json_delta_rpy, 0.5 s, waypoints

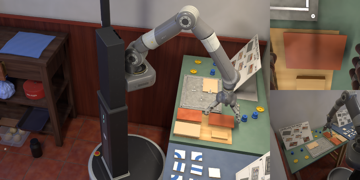R 448 -390 70, 1 -1 -100, 81 -59 1, 152, tips 0 -93 176, 30 90 178, 0 90 178, -30 91 178. Base. Camera -595 -1475 1390, 31 71 -63, 92 -40 1

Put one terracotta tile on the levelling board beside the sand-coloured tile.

{"arm": {"position": {"x": 0.5, "y": 1.3, "z": -32.0}, "thumb": {"thumb_x": 0.0, "thumb_y": 0.1, "thumb_z": 0.1}, "index": {"index_x": 0.0, "index_y": -0.2, "index_z": 0.0}, "middle": {"middle_x": 0.0, "middle_y": -0.2, "middle_z": 0.0}, "ring": {"ring_x": 0.0, "ring_y": -0.1, "ring_z": 0.1}}, "base": {"forward": 0.2, "left": 0.0, "turn_left": 0.0}}
